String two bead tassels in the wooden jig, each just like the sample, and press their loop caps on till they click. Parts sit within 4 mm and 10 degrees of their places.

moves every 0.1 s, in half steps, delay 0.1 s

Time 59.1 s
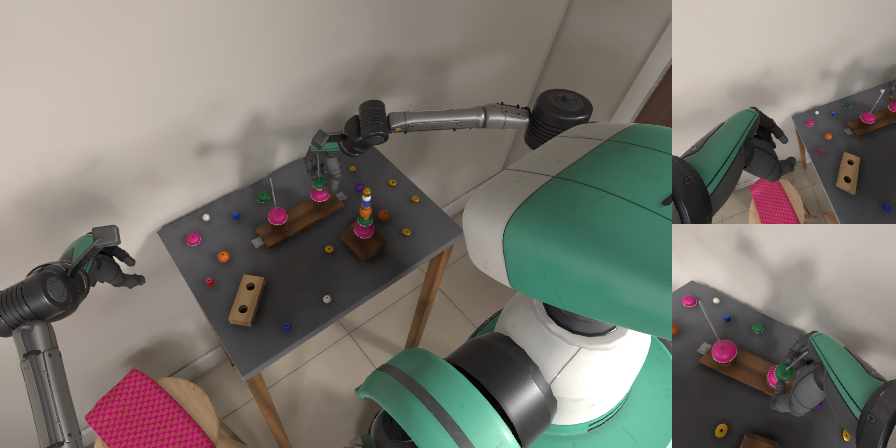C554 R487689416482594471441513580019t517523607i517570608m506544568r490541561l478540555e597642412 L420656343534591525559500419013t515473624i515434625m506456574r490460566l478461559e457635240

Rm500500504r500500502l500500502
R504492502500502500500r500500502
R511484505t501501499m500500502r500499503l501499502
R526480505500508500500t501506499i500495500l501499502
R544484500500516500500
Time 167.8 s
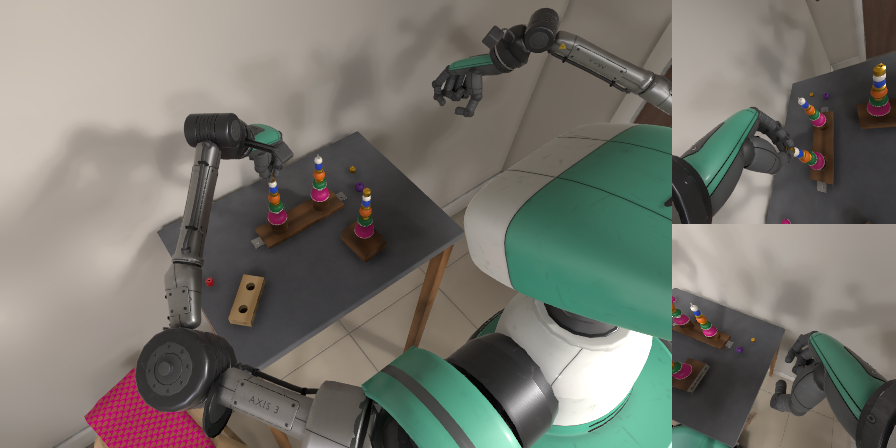C554 R554657438473590466441513580018t517524606i517569608m507544574r490540566l479539560e655635399 L467665401500600501464501407001t515461624i523446625m506445625r490460561l479460555e453642300

L498528499r500499498l500499498
hold
L496524500t500496499m500503499r500499500
L496510500t500499500i500501500m500501500r500501501l500501501
L497500501t500501500i500499500m500499500
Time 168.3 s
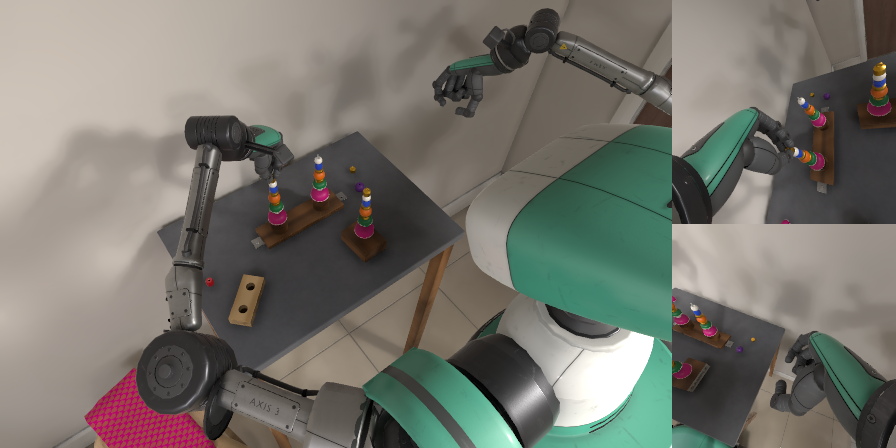C554 R554657438473590466441513580018t517524606i517569608m507544574r490540566l479539560e655635399 L467665401500600501464501407001t515461624i523446625m506445625r490459559l479459553e453642299

L498500499t500502500i500498500m500498500
Lt500502500i500497500m500497500
L501500498t500503500i500497500m500497500
Lt500506500i500493500m500495500r500500502l500500501
Lt500506500i500493500r500500503l500500503
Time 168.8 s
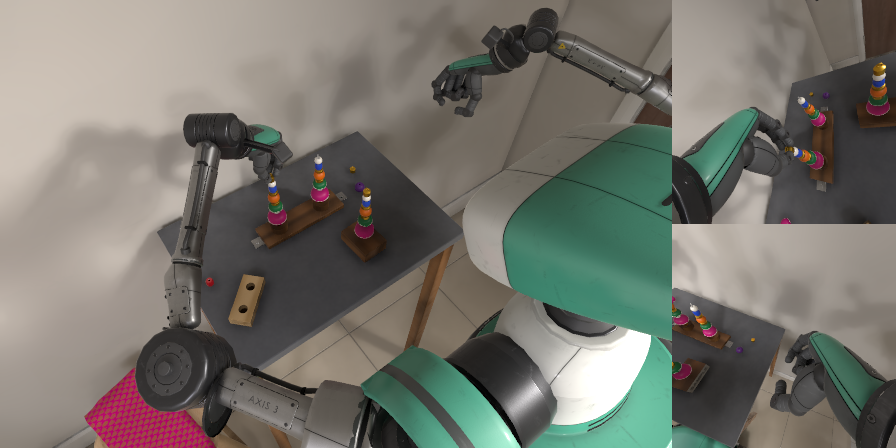C554 R554657439473590466441513580018t517524606i517569608m507544574r490540566l479539560e655635399 L467665401500600500464500407009t515465624i523442625m506440625r491460560l478460555e453641300

Lt500503500i500496500r500499503l500501504
Lt500501501r500499503
L500500500r500500502l500500502
L500506500r499500502l501500501
L500508500t500496500i500502500m500503500l501500501e500498496
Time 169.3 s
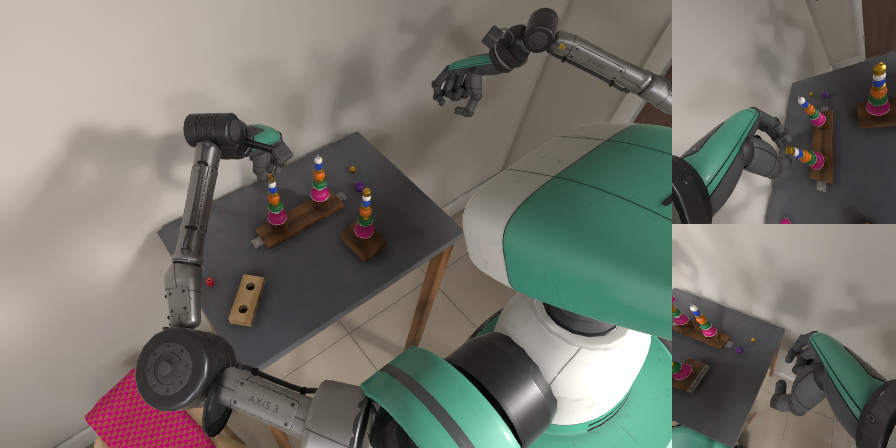C554 R554657439473590466441513580018t517524606i517569608m507544574r490540566l479539560e655635399 L466665401500600500464500407016t515469625i523438625m506438625r490460565l478461559e453642300

L498506499t500494500i500503501m500504501r500500501e498496495
Lm500504501
Lt500495500i500504500m500505500
Lt500499499i500502499m500502499
Lt501494498i500503499m500503498r500500499l500500499
Lt501490496i500504498m500504497r500500497l500500497
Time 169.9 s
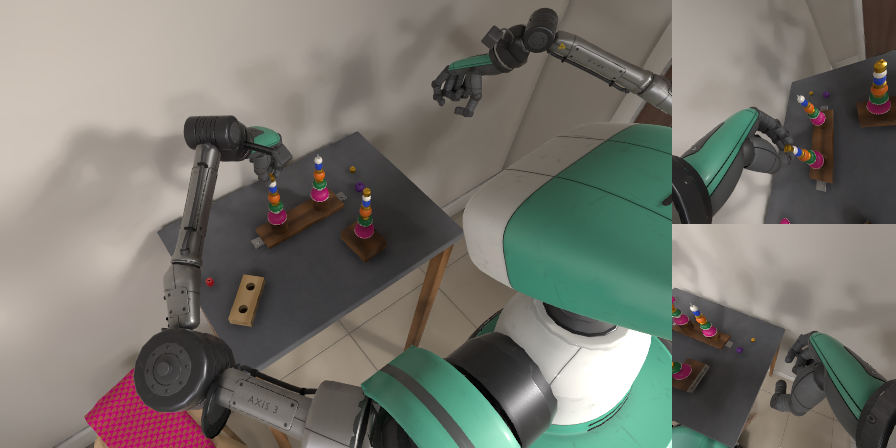C554 R554657439473590466441513580018t517524606i517569608m507544574r490540566l479539560e655635399 L466666401500600500464500407008t515465625i524441625m506442626r490460566l479461559e453641299

Lt501490497m500504498l501500497
Li499504499r500500497
L503496499r500500497l501499497
L503492499t500492498i499505499
Lr500500497l500500498
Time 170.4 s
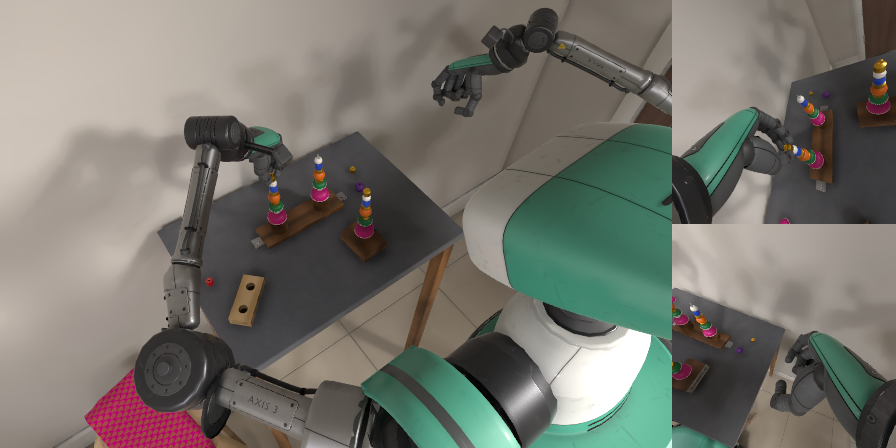C554 R554657439473590466441513580018t517524606i517569608m507544574r490540566l479539560e655635399 L466666401500600500464500407006t515462624i524440626m506443625r490460561l479460555e453641299

Lr500500497l500500498
hold
hold
L500502500t501492497r499499499l500499499
L500506500t501494498i499504499m500502499
L500506500t500498500i500501500m500501500r500500499
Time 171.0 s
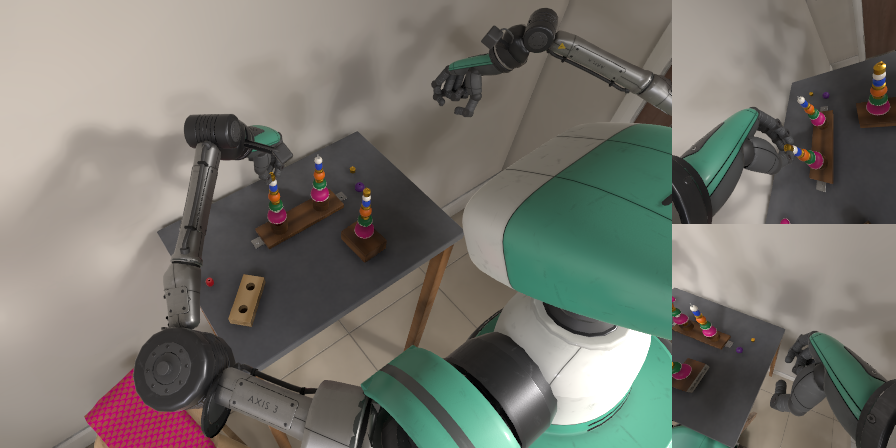C554 R554657439473590466441513580018t517524606i517569608m507544574r490540566l479539560e655635399 L466665401500600500464500407006t515463624i524441626m506443625r490459558l479460552e453641300

Lt500501500i500499500m500499500r501501501l500501501
Lt500501500i500499500m500499500
L498502499t500502500i500498500m500498500
Lt500502500i500497500m500497500
Lt500506500i500495500m500494500r500500501l501500501
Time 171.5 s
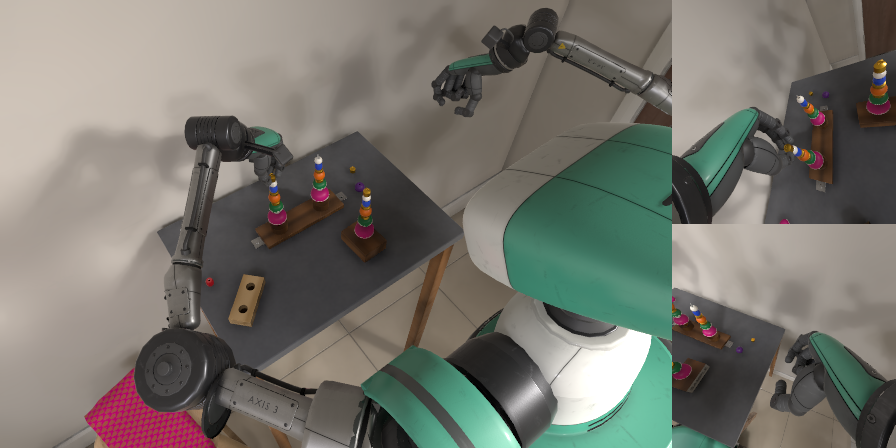C554 R554657439473590466441513580018t517524606i517569608m507544574r490540566l479539560e655635399 L466666401500600500464500407010t515465625i524439626m506441625r491460558l478460553e453641299

Lt500507500m500494500r499500502l501500503
Li499497500r499499504l500500503
Lr499499504l500501503
L502496501r500500504l500501503
L504484502r500500502l500500502
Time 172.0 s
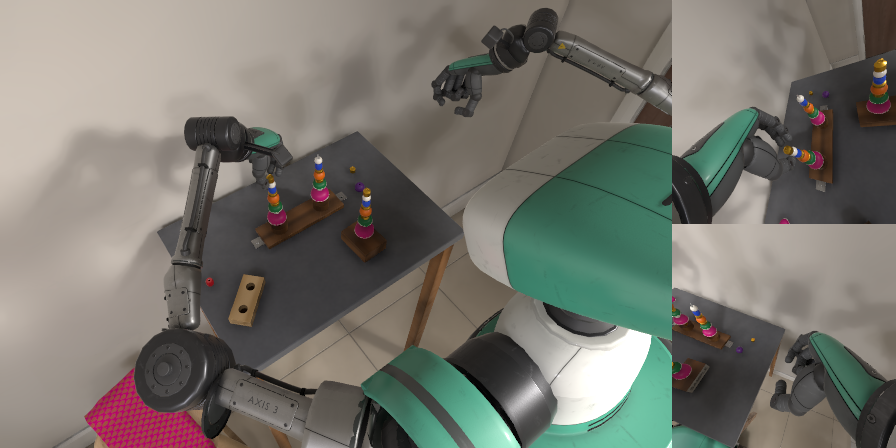C554 R554657439473590466441513580018t517524606i517569608m507544574r490540566l479539560e655635399 L466666401500600500464500407023t515472625i524434626m506434625r490460563l479461557e453641299

L508474506500498500500r500500502l500500502
L519468517500492500500r500500502
L529470533500488500500
L538484552500484500500
L544504568500482500500
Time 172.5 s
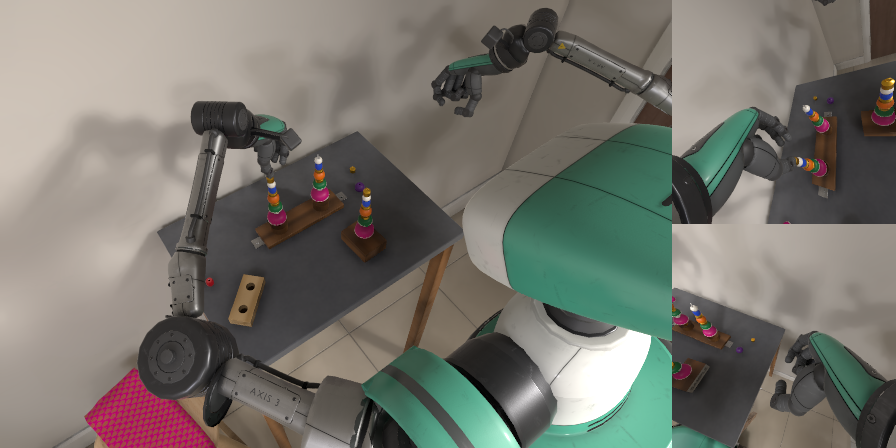C554 R554657439473590466441513580018t517524606i517569608m507544574r490540566l479539560e655635399 L470660405500600500468500405023t515472625i523434626m506434625r490460566l478461559e454638304

L549522580500480500500
L551536585502480501500e544496566
L553548581502480501500
L554554575502480501500
L559564564502480501500
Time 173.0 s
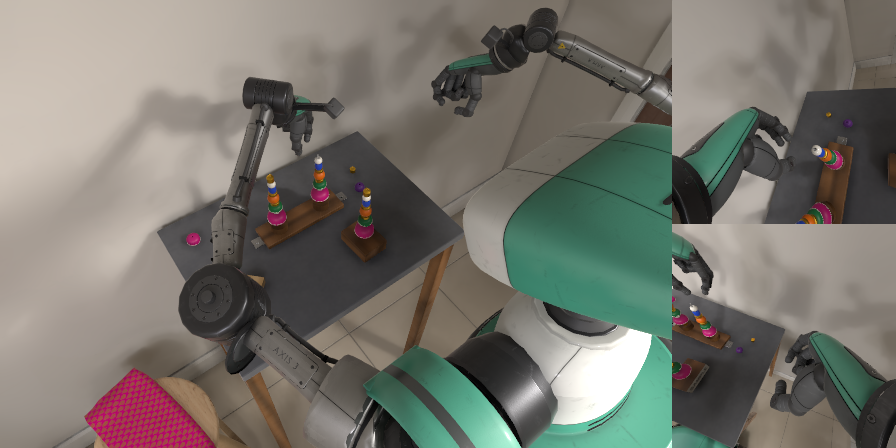C554 R554657439473590466441513580018t517524606i517569608m507544574r490540566l479539560e655634399 L481666425500600499485499401023t515472625i523434626m506434625r490460566l478461559e464637320

L562570557502480501500
L566576548502482501500
L567574542502482501500
L563572535502484501500
L557568530502486501500e547518528
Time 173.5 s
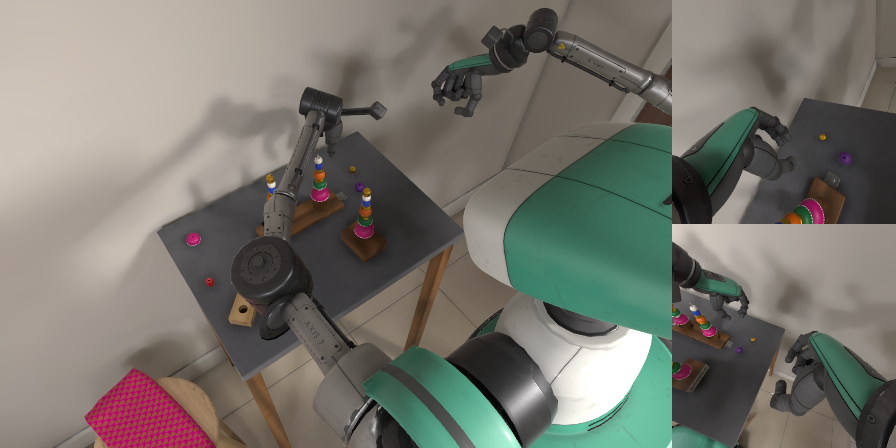C554 R554657439473590466441513580018t517524606i517569608m507544574r490540566l479539560e655634399 L497684439500600499502499400023t515472625i523434626m506434625r490460566l478461559e478643333

L543562522502490501500
L531550514502492501500
L516536507
L507524503e509502504
L502512501
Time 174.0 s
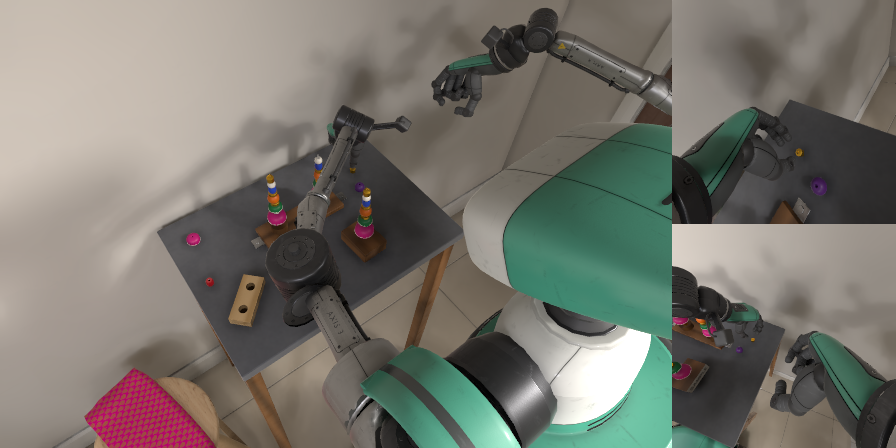C554 R554657439473590466441513580018t517524606i517569608m507544574r490540566l479539560e655635399 L507699445500600500510500401023t515472625i523434626m506434625r490460566l478461559e487647339

hold
L501500498
hold
L500502500
L500510500
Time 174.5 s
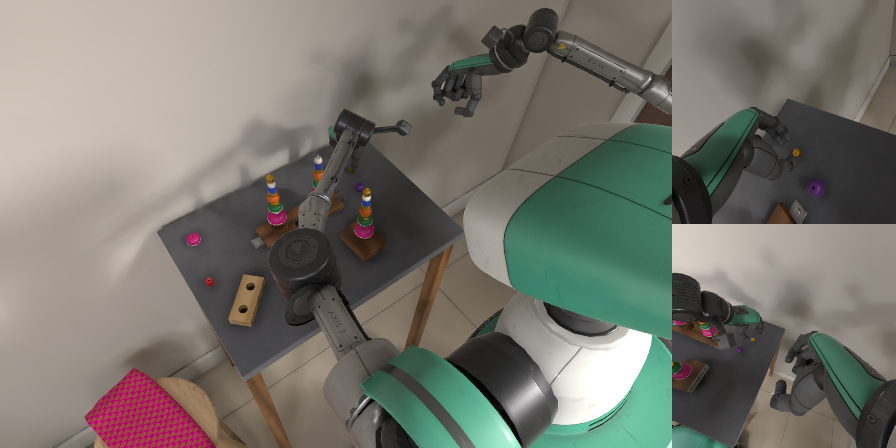C554 R554657439473590466441513580018t517524606i517569608m507544574r490540566l479539560e655635399 L507700445500600500510500401023t515472625i523434626m506434625r490460566l478461559e487647338

L503520499
L501528498
L501528498t500495500i500505500m500504500
L500520500t500494500i500506500m500505500
L500514500t500494500i500507500m500505500
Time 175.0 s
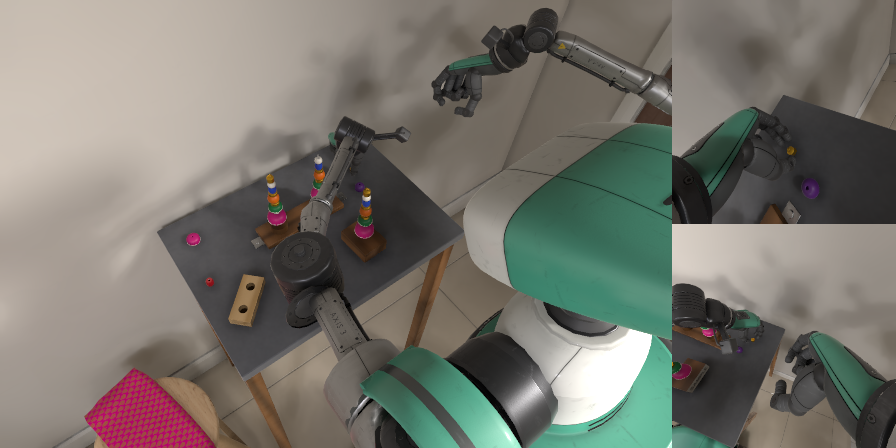C554 R554657439473590466441513580018t517524606i517569608m507544574r490540566l479539560e655635399 L508706445500600500510500401019t515470625i524436626m506436625r490460566l478461559e488650338

Lt500495500i500507500m500505500
Lt500495500i500507500m500505500
Lt500495500i500507500m500505500
Lt501498499i500504499m500501499
Lt501493497i499504497m500502498r500500499l500499499
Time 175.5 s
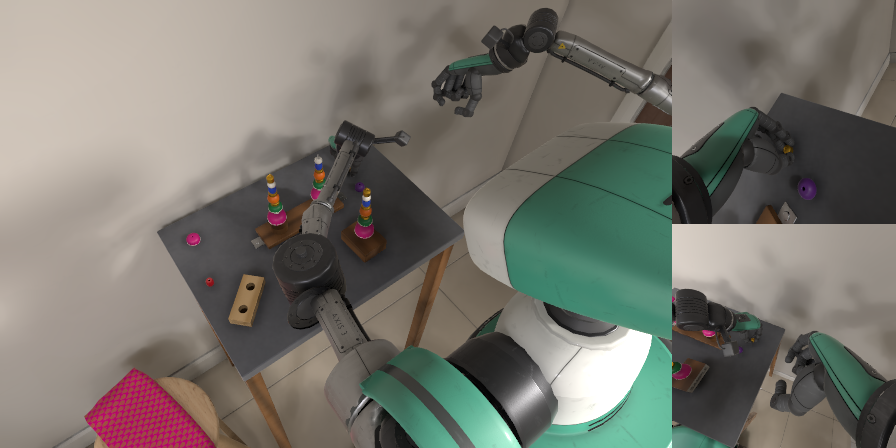C554 R554657439473590466441513580018t517524606i517569608m507544574r490540566l479539560e655635399 L508707445500600500510500401007t514465625i524444627m506442626r490460566l478461559e489650338

Lt501492497i499503498m500503498r500500497l501499498
L501496498t501491498i499504499l501499497
L501486498t501493498r500500497
L497470497500502500500i499505498r500500497l500500498
L492450490500510500500
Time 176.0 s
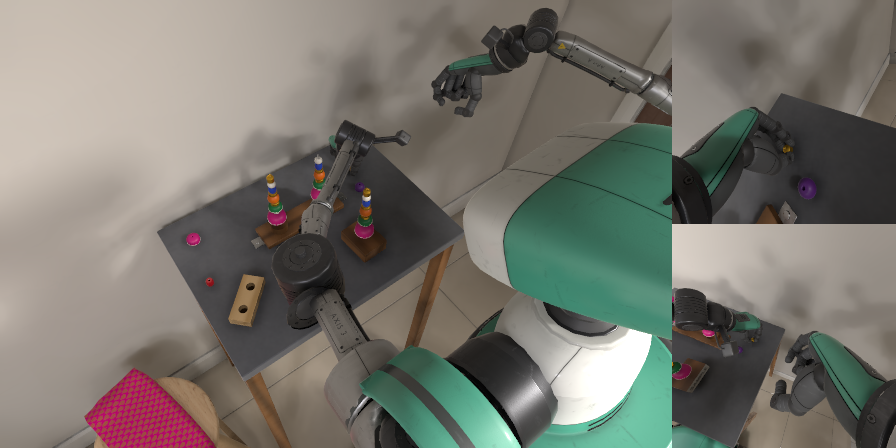C554 R554657439473590466441513580018t517524606i517569608m507544574r490540566l479539560e655635399 L508705444500600500510500401006t515464625i524445626m507442625r490460563l479460556e488649338

L487434481500518500500r500499498l500499498
L478420470500528500500e451468478
L475412464498536499500
L472410461498538499500i499504499r500499498l500500499
L472412461498540499500
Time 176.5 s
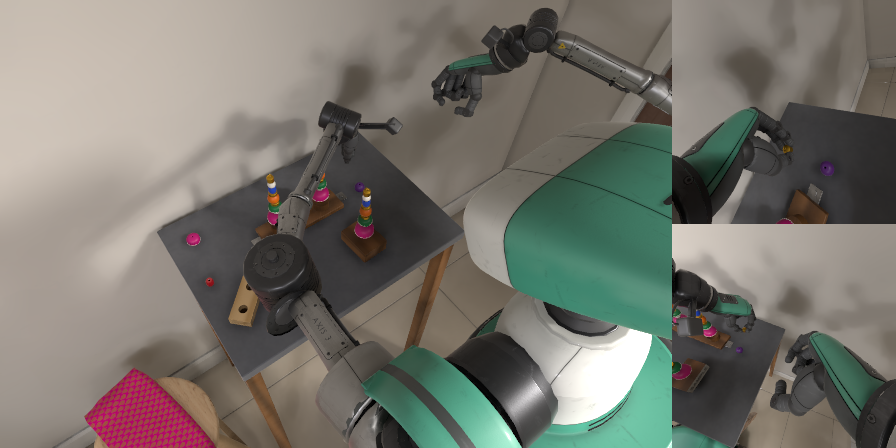C554 R554657439473590466441513580018t517524606i517569608m507544574r490540566l479539560e655634399 L503687438499600500488500401006t514464624i524445626m507442625r490459560l479459554e476642332

L469414457500540500500
L470418455498540499500
L467422452498540499500
L467432452498538499500
L467448452498534499500e477482478
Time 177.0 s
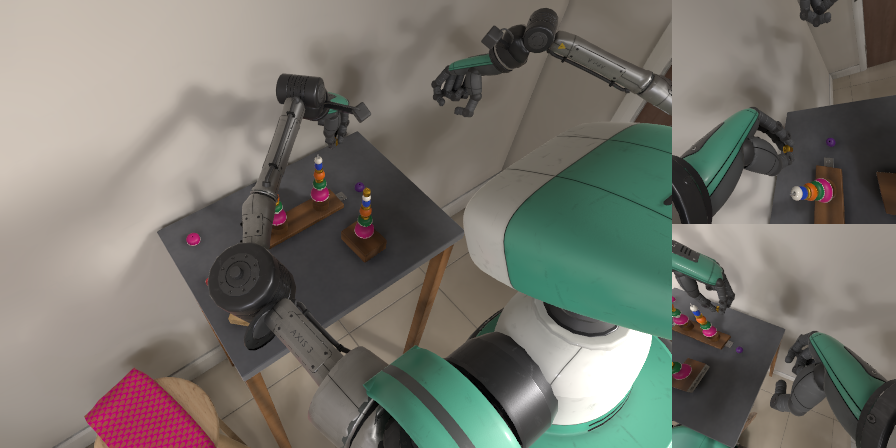C554 R554657439473590466441513580018t517524606i517569608m507544574r490540566l479539560e655634399 L496668428499600500458500409006t514464624i524445626m507442625r490458559l478459553e470638327

L472464456498530499500e481486480
L475482462500522500500
L482498472500516500500
L490512484
L496514494498504499500
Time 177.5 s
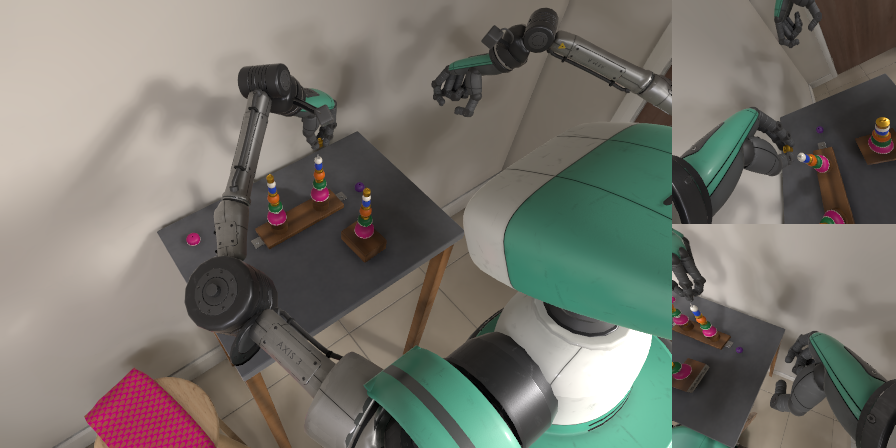C554 R554657439473590466441513580018t517524606i517569608m507544574r490540566l479539560e655635399 L489660417499600501437500422006t514464624i524445626m507442625r490458559l478459553e464637321

L499510497
Lt502493498
hold
hold
L499502497
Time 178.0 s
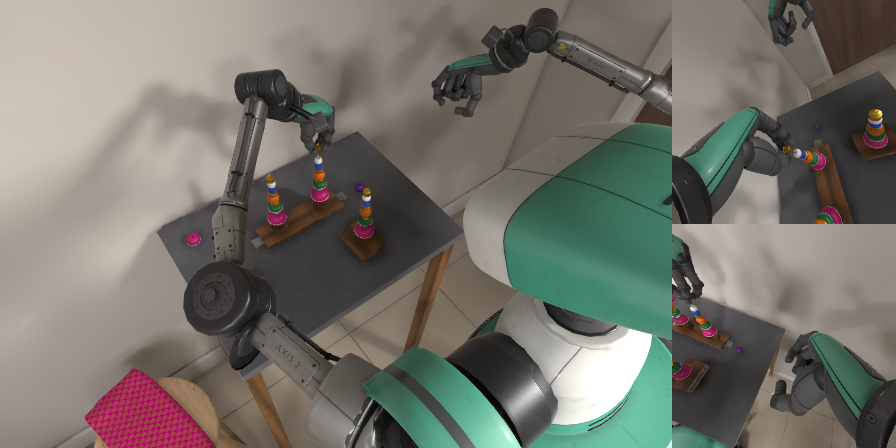C554 R554657439473590466441513580018t517524606i517569608m507544574r490540566l479539560e655635399 L489662417500600500437500423006t515464624i525445626m507442625r490458559l478459553e464637320

L499506497
L499508497
L499510497
L498510499
L500508500
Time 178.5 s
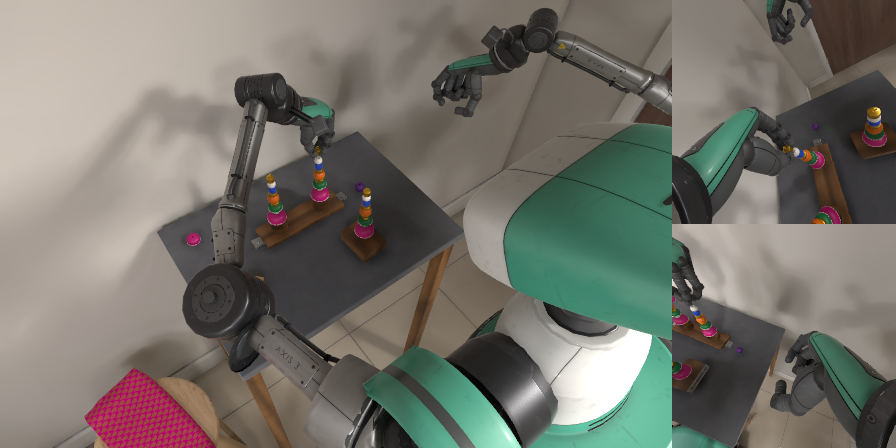C554 R554657439473590466441513580018t517524606i517569608m507544574r490540566l479539560e655635399 L489664416500600500437500422006t515464624i525445626m507442625r490458559l478459553e464639320

L500506500
L500506500t501495499i499504499
L500504500t500498500i500501500m500501500
Lt500501500i500499500m500499500
Lt500501500i500498500m500498500
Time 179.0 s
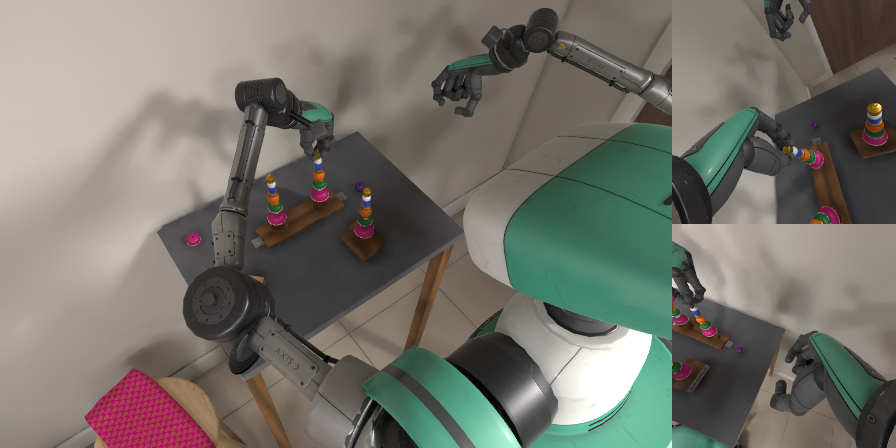C554 R554657439473590466441513580018t517524606i517569608m507544574r490540566l479539560e655635399 L488665416500600500437500422007t515465625i525445626m507442625r490458559l478459553e464639320

L501500498t500502500i500498500m500498500
Lt500502500i500497500m500497500
Lt500504500i500496500m500496500
Lt500502500i499494500m500498500r500500502l500500502
Li499496499r500500503l500500503
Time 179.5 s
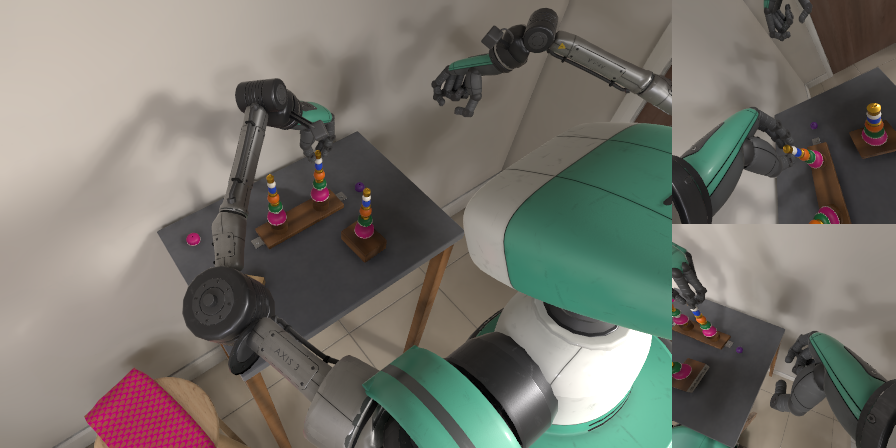C554 R554657439473590466441513580018t517524606i517569608m507544574r490540566l479539560e655635399 L488666416500600500437500422013t515468625i525441626m507438625r490458559l478459553e464639319

L500496500r500500504l500500503
L500492500r499500503
L502488501t500493500i500505500m500505500r500501505l501501504
Li500504500
L501496498t500493500i500505500m500505500r500501502
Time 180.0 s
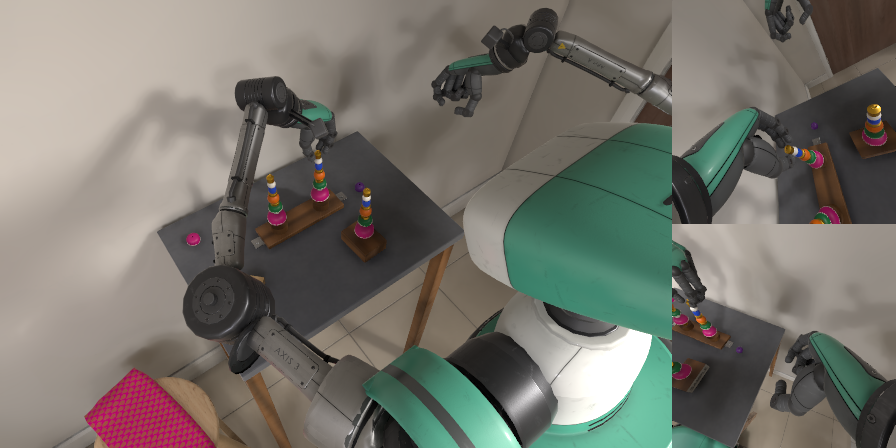C554 R554657439473590466441513580018t517524606i517569608m507544574r490540566l479539560e655635399 L489664416500600500437500423011t515466625i524439625m507440625r490459565l479460559e464639320

Lt500494500i500505500m500505500
Lt500498499i500505500m500501500
L500500500t500499499i500505500
Lt500495499i500502500m500503499
Lt501490498i499502499m499505498r500500499l500500499
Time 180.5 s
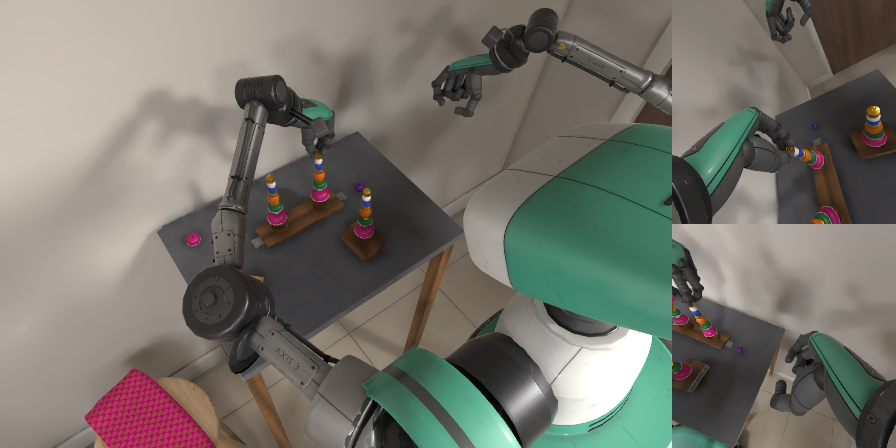C554 R554657439473590466441513580018t517524606i517569608m507544574r490540566l479539560e655635399 L489664416500600500437500422003t515463625i524446626m507443626r490460566l479461560e464639320

L500502500r500500497l500500497
L500510500t501490497m499506498
L500516500i499502499m500506497r500500497l501500497
L498522499r500500497
L498528499i500503499l500500498
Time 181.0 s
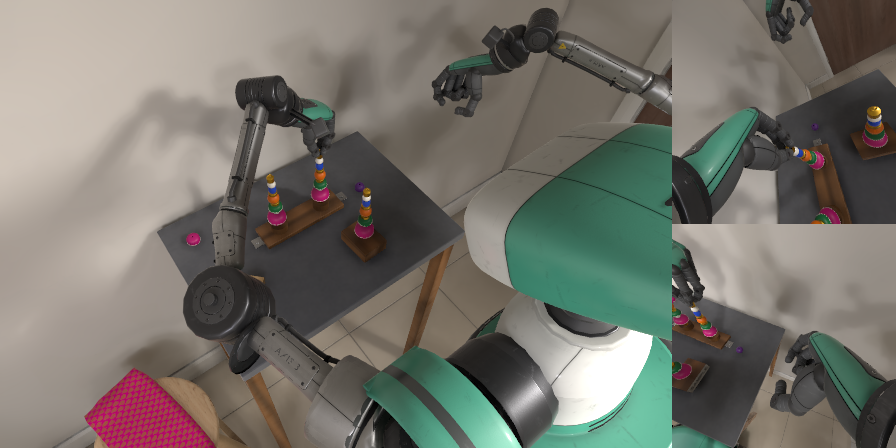C554 R554657438473590466441513580018t517524606i517569608m507544574r490540566l479539560e655634399 L489664416500600501437500422000t515459625i523446625m506444626r490460563l479460557e464639320

L497530501t501490497m500506498r500500497l500500498
L497530501t500491497i500502499m500505498l500500498
hold
L496524500t500495498m500503499
L496510500t500499500i500501500m500501500r500500501l500500501
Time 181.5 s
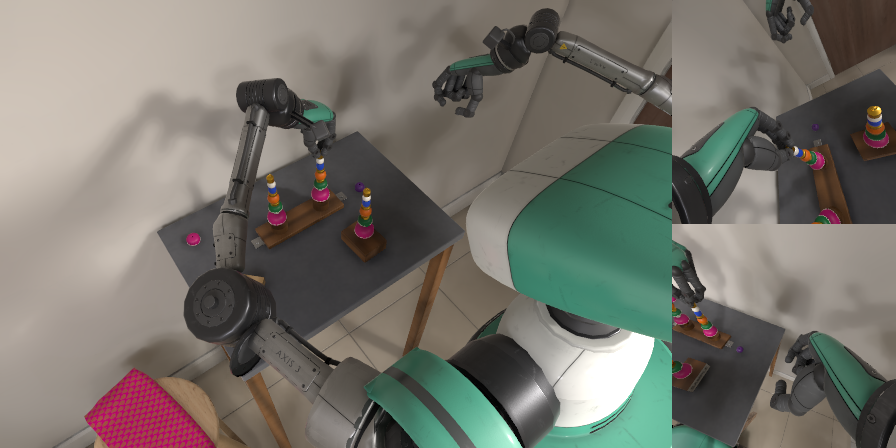C554 R554657438473590466441513580018t517524606i517569608m507544574r490540566l479539560e655634399 L489665416500600502437501422000t516459625i524446625m506443625r490460559l479460554e464640319

L496502498t500501500i500499500m500499500
L498500499t500502500i500498500m500498500
Lt500503500i500497500m500497500
Lt500504500i500497500m500497500
Lt500509500i500492500m500493500r500500502l500500502
